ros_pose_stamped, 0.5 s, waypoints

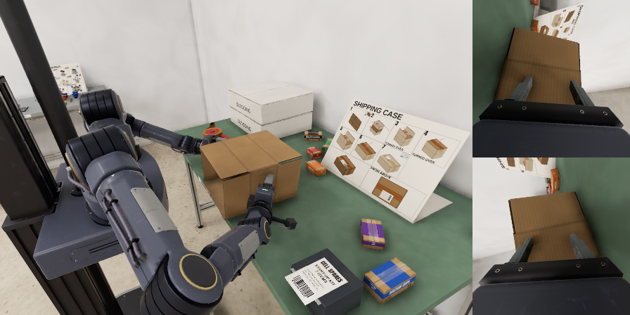R 479 -157 107, 64 76 -13, -19 -1 -98, 77. L 484 158 106, 64 -77 0, 0 0 100, 77. Base. Camera 131 -784 621, 32 82 -48, 91 -41 -9
right_pose: {position: {x: 0.4794, y: -0.1570, z: 0.1070}, orientation: {x: -0.685, y: 0.306, z: -0.182, w: 0.635}}
right_gripper: {position: 0.0771}
left_pose: {position: {x: 0.4836, y: 0.1582, z: 0.1060}, orientation: {x: 0.666, y: 0.241, z: 0.240, w: 0.664}}
left_gripper: {position: 0.0772}
base: {forward: 0.0000, left: 0.0000, turn_left: 0.000}

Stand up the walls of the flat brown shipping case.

right_pose: {position: {x: 0.4790, y: -0.1326, z: 0.1052}, orientation: {x: -0.666, y: 0.247, z: -0.243, w: 0.661}}
right_gripper: {position: 0.0770}
left_pose: {position: {x: 0.4833, y: 0.1537, z: 0.1066}, orientation: {x: 0.666, y: 0.240, z: 0.239, w: 0.664}}
left_gripper: {position: 0.0774}
base: {forward: 0.0000, left: 0.0001, turn_left: 0.000}
